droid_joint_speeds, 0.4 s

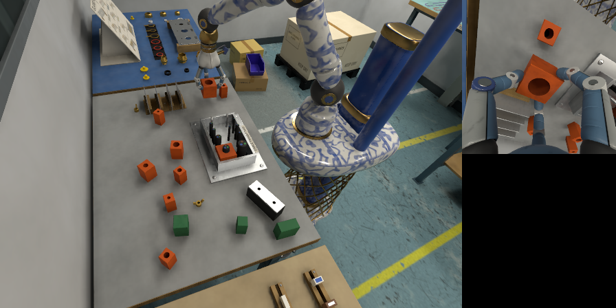R joints 27 25 -17 101 9 55 -134, 405 -298 95, 0 0 -100, 7 100 0, 60, tips 0 -36 146, 36 20 146, -33 18 146. Torso joints 528. Base. Camera 653 561 705, -26 -59 -77, -94 33 7

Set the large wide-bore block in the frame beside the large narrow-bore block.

[-0.39, -0.42, -0.12, 0.13, -0.13, 0.28, 1.16, 0.68, 0.000, 0.000, 0.000, 0.000, 0.000, 0.000, 0.000, 0.000, 0.000, 0.000, 0.000, 0.000, 0.000]
